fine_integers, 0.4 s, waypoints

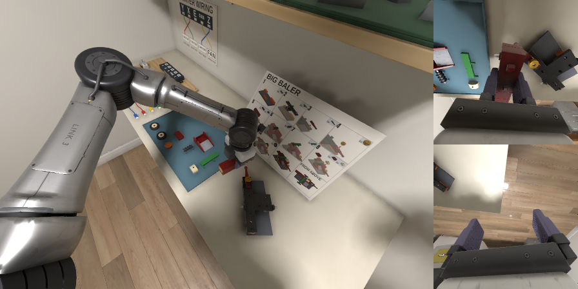R 317 -317 318, 0 0 -100, 0 -100 0, 94. L 503 143 112, 0 0 -100, -44 -90 -1, 29. Base. Head 34 54. Camera 221 41 603, 49 33 -81, 55 -83 0
31690,-31715,31785,-31411,-1,9,9400,50281,14270,11188,-30546,7110,-56,2940,0,0,0,5869,9412

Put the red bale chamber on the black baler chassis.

31702,-31719,31806,-31409,0,1,9400,46296,9410,11066,-31379,-910,4,34,-3,-15,1,5864,9412
